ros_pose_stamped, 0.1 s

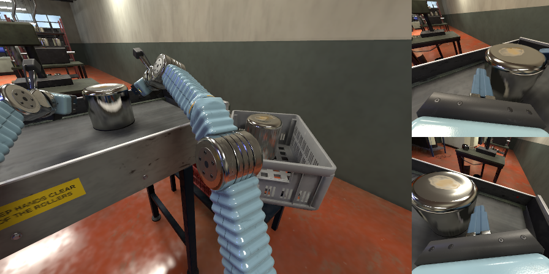R 709 -278 1019, 91 16 -38, 30 -88 35, 0. L 734 -77 1013, 85 -48 -22, -53 -83 -21, 0. Head -40 29. Camera 43 -59 1173, 67 -57 -48, -65 -76 0
right_pose: {position: {x: 0.7094, y: -0.2777, z: 1.0193}, orientation: {x: 0.797, y: 0.232, z: 0.554, w: 0.061}}
right_gripper: {position: 0.0000}
left_pose: {position: {x: 0.7337, y: -0.0772, z: 1.0131}, orientation: {x: 0.730, y: -0.280, z: 0.617, w: 0.095}}
left_gripper: {position: 0.0000}
head: {pan: -0.701, tilt: 0.498}

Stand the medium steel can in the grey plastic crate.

right_pose: {position: {x: 0.7332, y: -0.2791, z: 1.0186}, orientation: {x: 0.764, y: 0.279, z: 0.580, w: 0.037}}
left_pose: {position: {x: 0.7336, y: -0.0851, z: 1.0140}, orientation: {x: 0.743, y: -0.263, z: 0.612, w: 0.060}}
